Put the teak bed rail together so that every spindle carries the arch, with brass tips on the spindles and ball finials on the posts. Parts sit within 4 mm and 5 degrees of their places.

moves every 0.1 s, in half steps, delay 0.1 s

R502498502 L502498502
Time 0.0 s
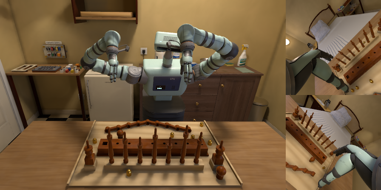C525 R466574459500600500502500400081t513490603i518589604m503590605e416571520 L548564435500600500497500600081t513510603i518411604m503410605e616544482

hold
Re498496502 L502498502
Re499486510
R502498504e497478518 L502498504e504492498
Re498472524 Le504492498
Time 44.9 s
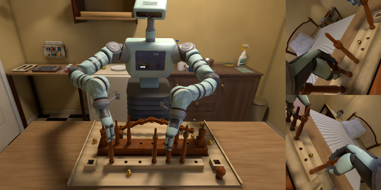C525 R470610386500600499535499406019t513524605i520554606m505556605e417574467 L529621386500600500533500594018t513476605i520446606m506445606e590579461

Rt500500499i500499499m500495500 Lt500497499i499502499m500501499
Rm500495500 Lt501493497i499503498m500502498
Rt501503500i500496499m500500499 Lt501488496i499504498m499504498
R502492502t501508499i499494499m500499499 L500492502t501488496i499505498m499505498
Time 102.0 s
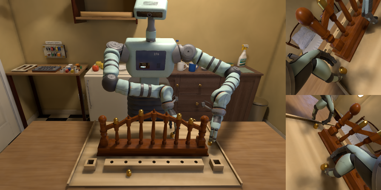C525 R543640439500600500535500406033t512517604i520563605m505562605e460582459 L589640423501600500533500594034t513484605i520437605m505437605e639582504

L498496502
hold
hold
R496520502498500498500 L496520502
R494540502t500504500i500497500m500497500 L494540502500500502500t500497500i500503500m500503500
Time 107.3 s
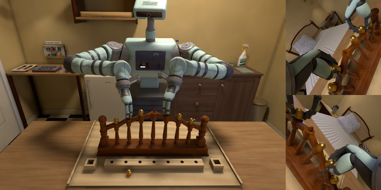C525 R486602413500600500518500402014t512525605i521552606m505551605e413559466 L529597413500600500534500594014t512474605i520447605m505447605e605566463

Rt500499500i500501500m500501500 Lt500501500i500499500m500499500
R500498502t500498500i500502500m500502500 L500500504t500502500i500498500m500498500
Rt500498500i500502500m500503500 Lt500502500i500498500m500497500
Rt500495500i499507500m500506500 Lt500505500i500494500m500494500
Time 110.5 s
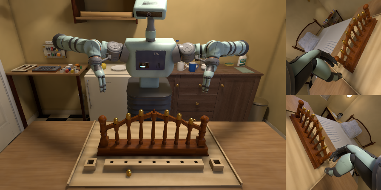C525 R453583442500600500535500406029t513518605i520561606m505560605e384538508 L578583443500600500533500594029t513481605i520440605m506440605e645545509

hold
B499499503
B497495513
B493490528
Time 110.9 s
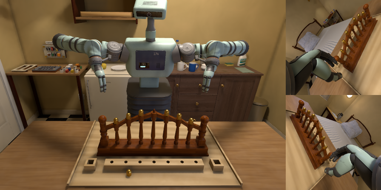C525 R453583442500600500535500406029t513518605i520561606m505560605e384538508 L578583443500600500533500595029t513481605i520440605m506440605e645545510

B490486542
B487482553
B485478562
B483476569
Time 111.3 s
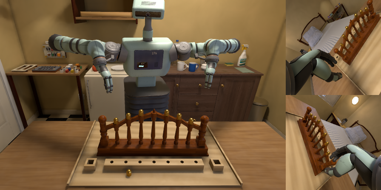C525 R462583439500600500548500412029t513518605i520561606m505560605e384538497 L585583458500600500519500598029t513481605i520440605m506440605e642545530

B483475572
B484475571
B484476567
B485479561
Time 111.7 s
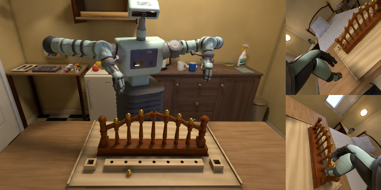C525 R474583437500600500566500425029t513518605i520561606m505560605e386538476 L591582482500600500498500600029t513481605i520440605m506440605e632545564

B488482551
B491486539
R502498500 B494491525
B497497511
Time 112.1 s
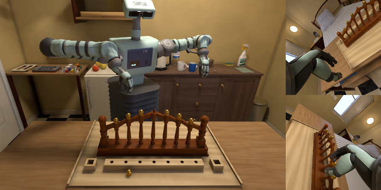C525 R483583437500600500576500435029t513518605i520561606m505560605e391538462 L591582499501600500483500599029t513481605i520440605m506440605e619545588

B498498509
B496495518
B493490532
B490486546
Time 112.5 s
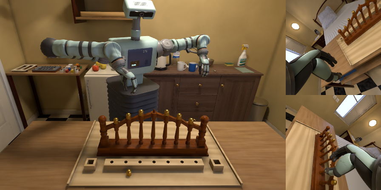C525 R487583437500600500579500439029t513518605i520561606m505560605e393538458 L593583504500600500478500598029t513481605i520440605m506440605e615545594

B487482557
B485479564
B485478569
B485478572
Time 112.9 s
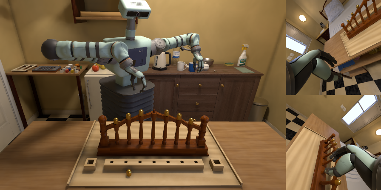C525 R498583440500600500589500454029t513518605i520561606m505560605e401538445 L590582525500600500461500592029t513481605i520440605m506440605e598545616

B485478571
B486479566
B488481559
B489485549
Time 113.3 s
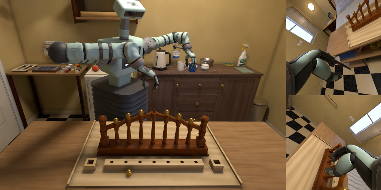C525 R511583446500600500596500474029t513518605i520561606m505560605e416538430 L583582548500600500443500582029t513481605i520440605m506440605e571545639

B492489537
B495493524
B498497510
hold
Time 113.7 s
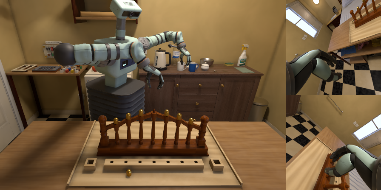C525 R517583449500600500599500483029t513518605i520561606m505560605e426538423 L578582558500600500435500576029t513481605i520440605m506440605e555545649

hold
hold
hold
hold
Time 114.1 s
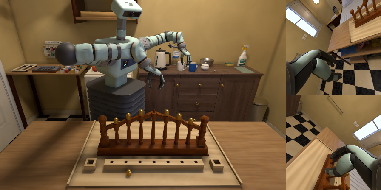C525 R517583449500600500599500483029t513518605i520561606m505560605e426538423 L579583558500600500435500576029t513481605i520440605m506440605e554545649

hold
hold
hold
R486486471t500498500i500502500m500502500
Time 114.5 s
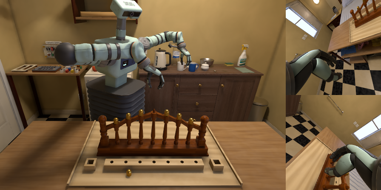C525 R517583449500600500599500483029t513518605i520561606m505560605e426538423 L578582558500600500435500576029t513481605i520440605m506440605e554545649

R474480438
R465492420
R462508410
R462518404
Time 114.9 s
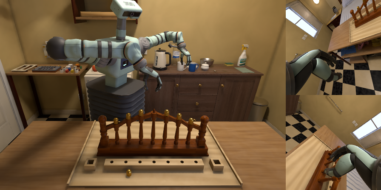C525 R512581438500600500599500483033t513517605i520562606m505562605e417533427 L578582558500600500435500576029t513481605i520440605m506440605e554545649

R464524406
R464526408
R462528408
R462534410
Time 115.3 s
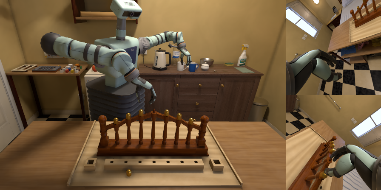C525 R504587414500600500599500483033t513517605i520562606m505562605e410530431 L578583558500600500435500576029t513481605i520440605m506440605e554545649

R464540414
R467546418
R469554422
R471564430
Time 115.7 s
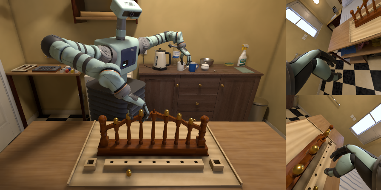C525 R496597395500600501599500483033t513517605i520562606m505562605e411532430 L578582558500600500435500576029t513481605i520440605m506440605e554545649

R474574440
R477584449
R481588459
R486594469
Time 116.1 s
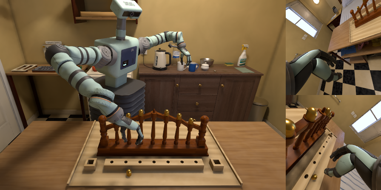C525 R491615382500600500599500483033t513517605i520562606m505562605e415540426 L578582558500600500435500576029t513481605i520440605m506440605e554545649

R491596479e529560482
R495590490
R498578498
R498546502
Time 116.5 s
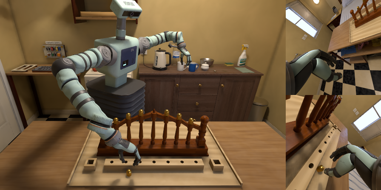C525 R489636377500600500599500483033t513517605i520562606m505562605e420553422 L578582558500600500435500576029t513481605i520440605m506440605e554545649

hold
hold
hold
R500496502
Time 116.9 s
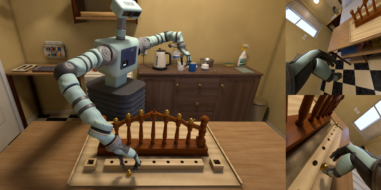C525 R489640377500600500599500483033t513517605i520562606m505562605e421557422 L578582558500600500435500576029t513481605i520440605m506440605e554545649

hold
hold
R502496502
hold
hold
